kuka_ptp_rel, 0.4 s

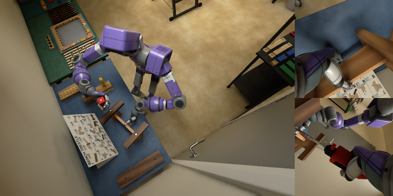R joints 79 45 -53 113 -52 30 40, 494 33 1184, 70 71 0, -71 70 1, 0, tips 14 36 122, 20 53 121, 5 44 119, -12 52 119. L joints 54 52 -73 122 -6 -55 -108, 494 135 885, 97 -26 1, -1 0 100, 63, tips 15 -4 124, 21 -81 126, 4 -82 125, -13 -82 122. Torso joints 460. Base. Camera 587 465 2111, -29 -23 -93, -49 87 -6

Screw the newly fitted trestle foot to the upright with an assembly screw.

R: PTP_REL {A1 -0.48, A2 -0.07, A3 0.14, A4 -0.13, A5 0.11, A6 0.12, A7 -0.59}
R: SET_thumb({thumb_x -0.2, thumb_y 2.0, thumb_z -2.9})
R: SET_index({index_x 0.1, index_y 1.9, index_z 2.0})
R: SET_ring({ring_x -0.2, ring_y 1.6, ring_z 0.8})
L: PTP_REL {A1 0.07, A2 0.01, A3 0.02, A4 0.06, A5 0.06, A6 -0.06, A7 -0.05}
L: GRIP(48.4)
